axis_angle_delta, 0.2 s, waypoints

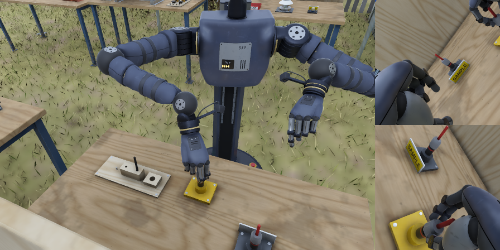R 579 -110 92, 0 0 -100, 94 33 0, 18, tips 14 30 124, 23 63 125, 6 63 124, -10 43 56, -22 42 51. L 511 168 185, 37 -1 -93, -77 56 -31, 28, tips 15 -17 125, 15 -76 125, 6 -43 74, -10 -40 66, -21 -39 59. Base. Camera 1086 -73 705, -77 -11 -64, -10 99 -4

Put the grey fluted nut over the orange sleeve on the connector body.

right position: 0.1 0.0 -0.1; rotation: -0.01 0.00 -1.00 25.7; gripper: 0.3; thumb: 0.3 2.0 -0.7; index: -0.1 -1.0 -0.3; middle: 0.0 -0.9 -0.4; ring: 0.0 0.0 0.0; little: 0.0 0.0 0.0
left position: 0.0 0.0 -0.1; rotation: -0.33 0.94 -0.01 0.1; thumb: 0.0 0.1 0.0; index: 0.0 0.0 0.0; middle: 0.0 -0.1 -0.1; ring: 0.0 0.0 0.0; little: 0.0 0.0 0.0
